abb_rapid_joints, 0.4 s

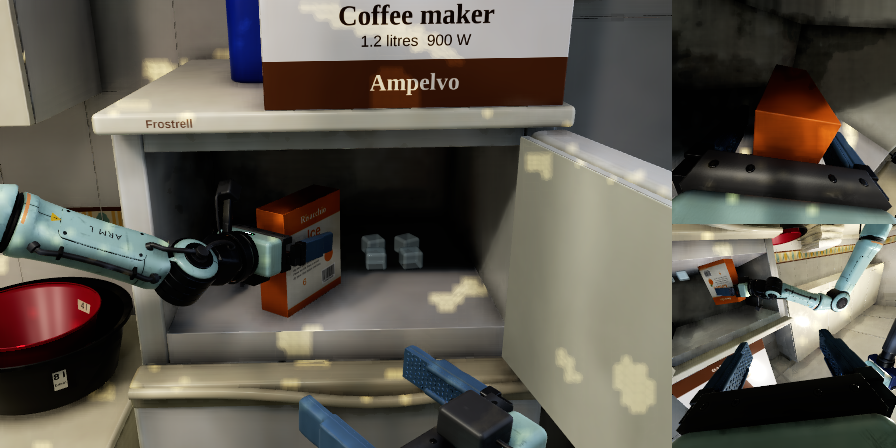R joints 97 14 71 89 60 107 -107, 302 -277 167, 12 99 7, -99 12 0, 94. L joints -49 24 -35 99 -131 36 -49, 593 123 104, 98 18 -12, 18 -98 0, 94. Torso joints 321. Camera -8 -549 455, 67 66 -35, 70 -72 -1
T_ROB_R: MoveAbsJ [96.7,13.8,71.2,88.9,59.8,107.1,-106.7], vmax, fine, tool0;
T_ROB_R: g_MoveTo 94.0;
T_ROB_L: MoveAbsJ [-49.3,23.6,-35.0,99.0,-130.5,35.5,-48.7], vmax, fine, tool0;
T_ROB_L: g_MoveTo 94.0;
Set_torso [320.7];

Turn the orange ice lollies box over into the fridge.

T_ROB_L: MoveAbsJ [-57.4,13.4,-33.4,114.4,-128.7,46.7,-52.1], vmax, fine, tool0;
